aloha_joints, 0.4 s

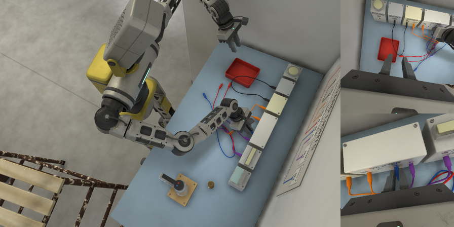R joints 68 -3 -96 62 -143 71 88, 564 44 46, 57 -9 -82, -16 -99 0, 11. L joints 71 90 -60 128 -94 75 24, 393 333 268, 43 -12 -90, -26 -97 0, 27. Torso joints 471. Base. Camera 525 -426 1274, -27 32 -91, 92 37 -14
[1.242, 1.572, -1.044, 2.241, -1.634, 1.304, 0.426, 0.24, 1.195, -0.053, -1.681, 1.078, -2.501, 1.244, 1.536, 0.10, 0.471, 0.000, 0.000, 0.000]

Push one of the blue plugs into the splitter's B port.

[1.242, 1.572, -1.044, 2.241, -1.634, 1.304, 0.426, 0.24, 1.194, -0.050, -1.681, 1.089, -2.502, 1.248, 1.541, 0.24, 0.471, 0.000, 0.000, 0.000]
